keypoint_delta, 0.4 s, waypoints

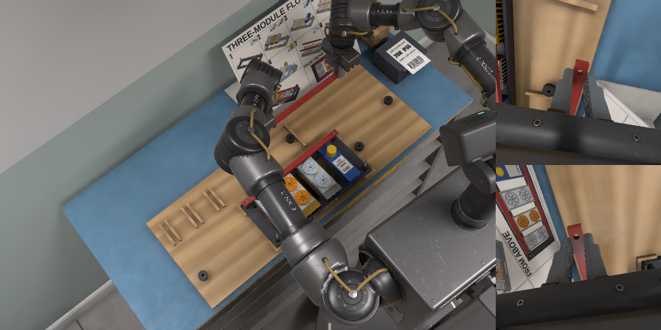R 154 1389 971, 0 100 1, 63 1 -78, 16. L -88 1389 776, -1 100 0, -63 0 78, 15. Base. Camera 1499, -8 90 43, 100 9 0

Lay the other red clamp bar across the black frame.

R524491339509500487490499510 L524490336512501489493500512 B500500500
